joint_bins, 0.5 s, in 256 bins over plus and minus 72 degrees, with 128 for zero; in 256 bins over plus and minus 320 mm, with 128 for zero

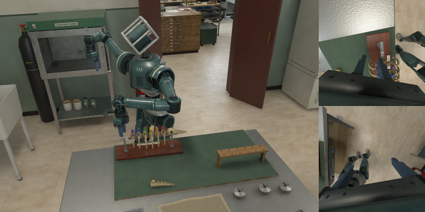R joints 0 119 33 122 -48 99 -136, 289 -300 414, 0 0 -100, 0 -100 0, 110. L joints 84 64 -81 109 89 -94 -9, 431 300 205, 0 -1 -100, -80 -60 1, 33. Torso joints 490. Base. Camera 1019 1435 1079, -53 -69 -49, -78 62 -3

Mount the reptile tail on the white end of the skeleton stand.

128 128 128 128 128 128 128 255 123 146 130 103 126 132 98 66 128 128 128 128
